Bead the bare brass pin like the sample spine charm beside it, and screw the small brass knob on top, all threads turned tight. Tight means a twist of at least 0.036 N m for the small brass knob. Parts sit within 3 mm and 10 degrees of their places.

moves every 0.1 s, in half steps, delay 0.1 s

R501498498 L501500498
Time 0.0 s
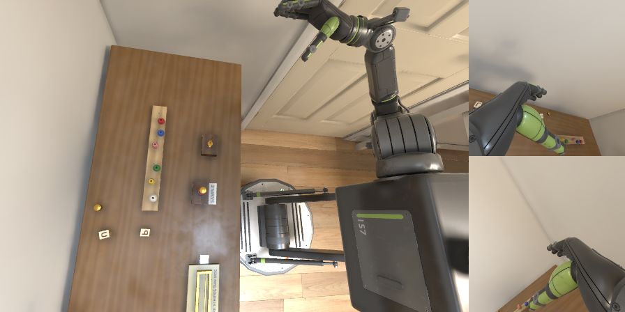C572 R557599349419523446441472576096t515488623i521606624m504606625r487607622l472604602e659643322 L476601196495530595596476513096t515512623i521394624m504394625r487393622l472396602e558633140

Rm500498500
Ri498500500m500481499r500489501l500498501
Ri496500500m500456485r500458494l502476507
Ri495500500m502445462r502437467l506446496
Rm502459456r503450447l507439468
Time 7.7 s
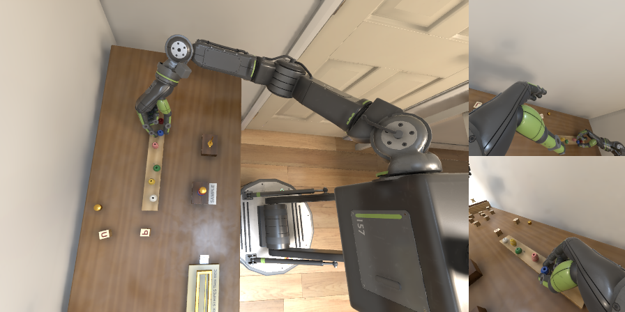C572 R483659305525572435407500464005t515533625i515561626m506544571r490540563l479540557e567631340 L476601196495530595596476513096t515512623i521394624m504394625r487393622l472396602e558633140

R528440498500502500500m500500497r500500497l500500498
R555432498500504500500
R578434497500504500500m500500497r500501497l500500498
R590442499500504500500
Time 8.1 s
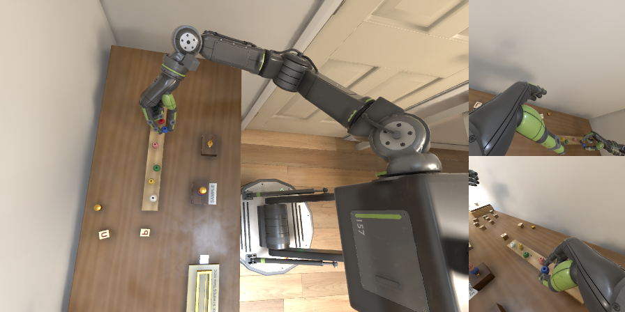C572 R492646305523572435406500467005t515533625i515561626m506544568r490540560l479540554e577628349 L476601196495530595596476513096t515512623i521394624m504394625r487393622l472396602e558633140

R592448499500504500500m500500497r500501497l500501498
R589452496500504500500
R575464488m500500497r500501498l500501498e572448539
R557482480
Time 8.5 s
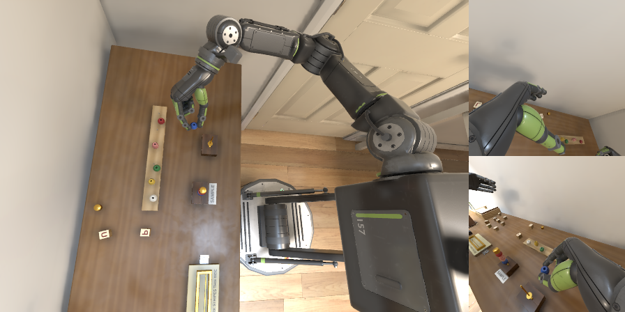C572 R511636303521573434405500469005t515533625i515561626m507544565r490541557l478541552e595618360 L476601196495530595596476513096t515512623i521394624m504394625r487393622l472396602e558633140

R533494481498500499500
R514498490m500501499r499502499l500501499
hold
hold
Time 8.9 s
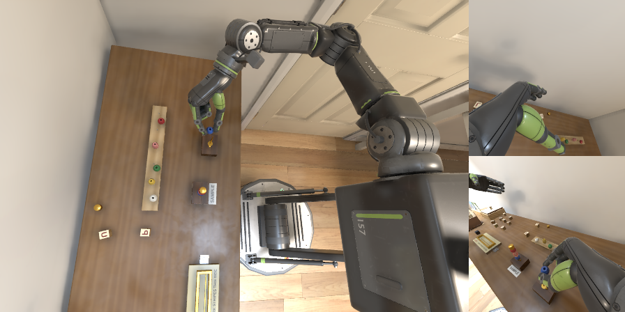C572 R515636301521572434405500469005t515533625i515561626m507545563r490543556l478542551e599616361 L476601196495530595596476513096t515512623i521394624m504394625r487393622l472396602e558633140

hold
hold
R503496497
R506496495
R509496492
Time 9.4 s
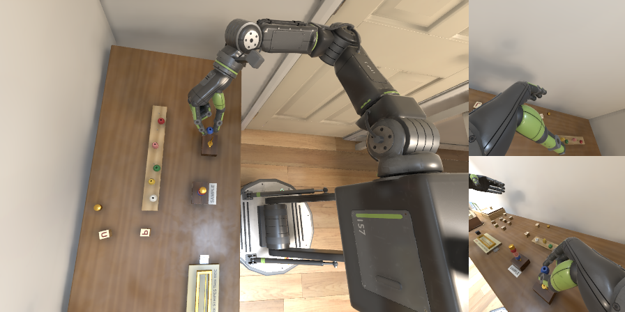C572 R515636300521572434405500469005t515533625i515561626m507545563r490543555l478542551e599616361 L476601196495530595596476513096t515512623i521394624m504394625r487393622l472396602e558633140

R511498491
R511500491
R509500490
R509500492
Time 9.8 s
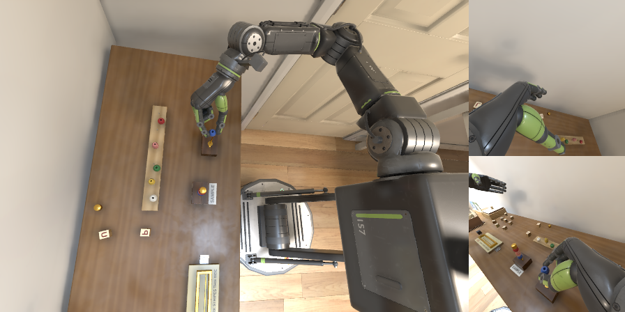C572 R517636299521572434405500469005t515533625i515561626m507545562r490543555l478542551e600615361 L476601196495530595596476513096t515512623i521394624m504394625r487393622l472396602e558633140

R508502494
R506502495
R503504497
R503506497
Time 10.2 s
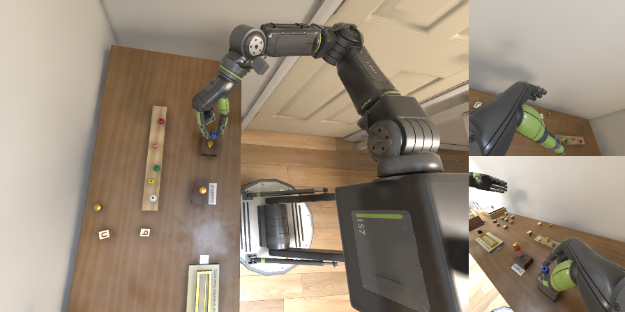C572 R517637298521572434405500469005t515533625i515561626m507545562r490543555l478542551e601616361 L476601196495530595596476513096t515512623i521394624m504394625r487393622l472396602e558633140

R503508499
R503510499
R503510499
R503510499
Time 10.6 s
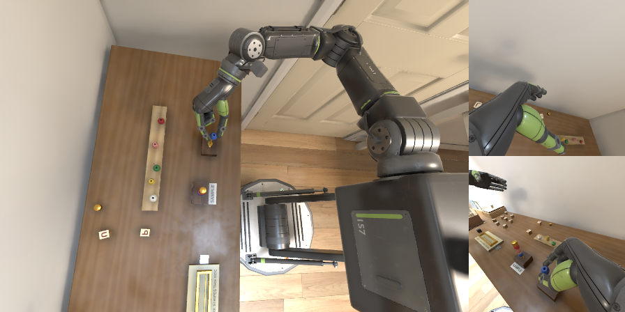C572 R517640298521572434405500469005t515533625i515561626m507545562r490543555l478542551e601617361 L476601196495530595596476513096t515512623i521394624m504394625r487393622l472396602e558633140

R503508499
R503508499
R503508499
R501510498
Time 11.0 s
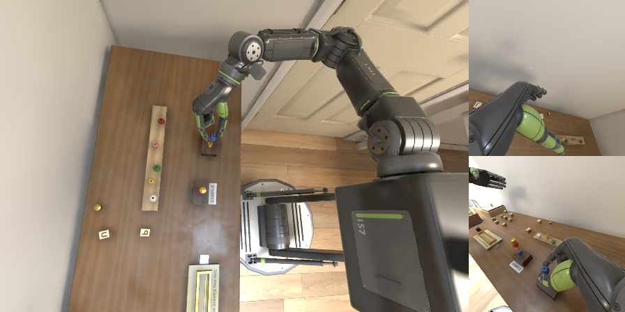C572 R518642298521572434405500469005t515533625i515561626m507545562r490543555l478542551e602618360 L476601196495530595596476513096t515512623i521394624m504394625r487393622l472396602e558633140

R501510498
R503508499
R503508499t502510497
R503508499
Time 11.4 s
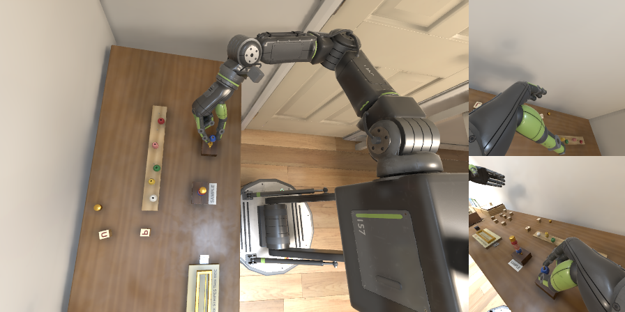C572 R517644298521572434405500469005t515533625i515561626m507545562r490543555l478542551e602620360 L476601196495530595596476513096t515512623i521394624m504394625r487393622l472396602e558633140

R503508499
R503508499
R501510496
R501510496
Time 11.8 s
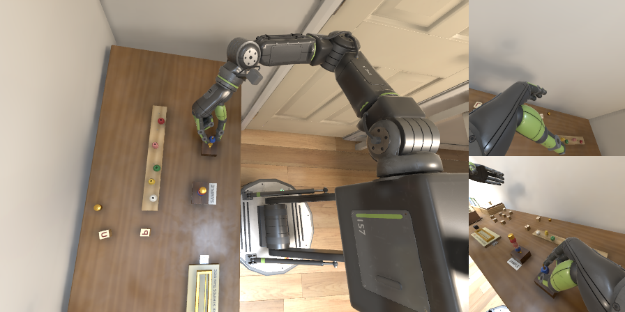C572 R517647298521572434405500469005t516533625i515561626m507545563r490543555l478542551e602621360 L476601196495530595596476513096t515512623i521394624m504394625r487393622l472396602e558633140

R503508499
R503508499
R503510499
R503510499
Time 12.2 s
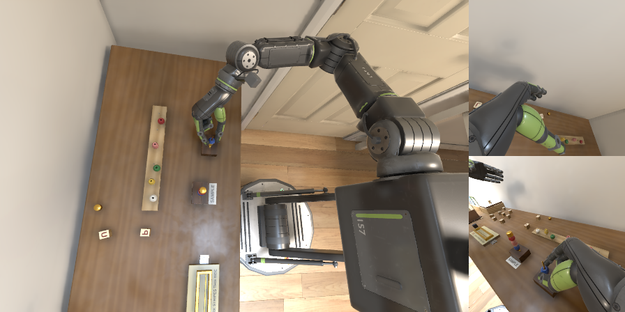C572 R517649298521572434405500469005t516533625i515561626m507545563r490543555l478542551e602622359 L476601196495530595596476513096t515512623i521394624m504394625r487393622l472396602e558633140

R503508499
R503508499
R503510499
R503510499
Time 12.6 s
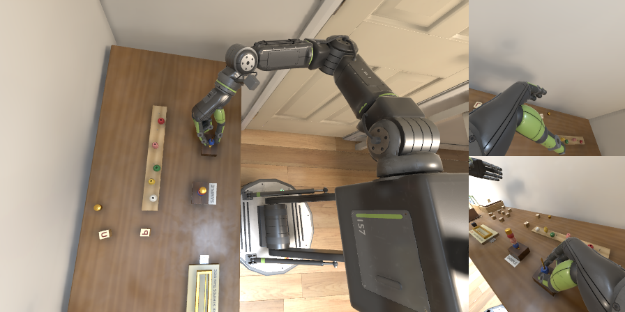C572 R518652298521572434405500469005t516533625i515561626m507545563r490543555l478542551e603624359 L476601196495530595596476513096t515512623i521394624m504394625r487393622l472396602e558633140

R501508498
R501506498
R503502499
R503500499
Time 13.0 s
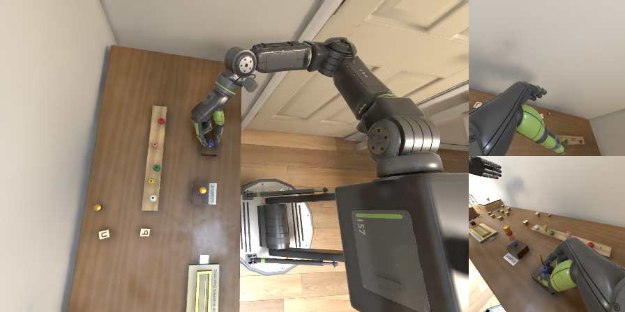C572 R517654298521572434405500469005t516533625i515561626m507545563r490543555l478542551e603625358 L476601196495530595596476513096t515512623i521394624m504394625r487393622l472396602e558633140

hold
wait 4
Rt500505499i501494499
Rt500501500i500499500
Rt500498500i500502500
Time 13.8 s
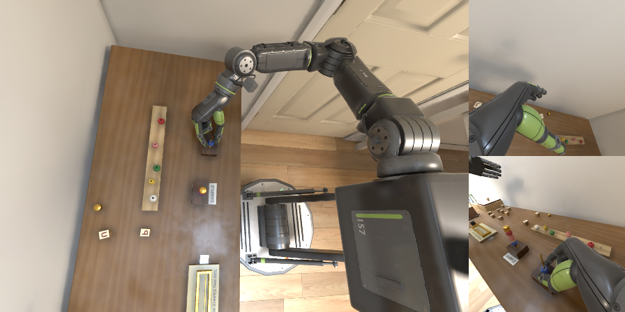C572 R517654298521572434405500469006t516532625i515562626m507545562r490543555l478542551e603625358 L476601196495530595596476513096t515512623i521394624m504394625r487393622l472396602e558633140

Rt500496500i499504500
Rt500491499i500509499m500500502r500499502l500499501
Rm500499505r500498504l500499503
Rt499495500i500504500m500497506r501496505l501498506
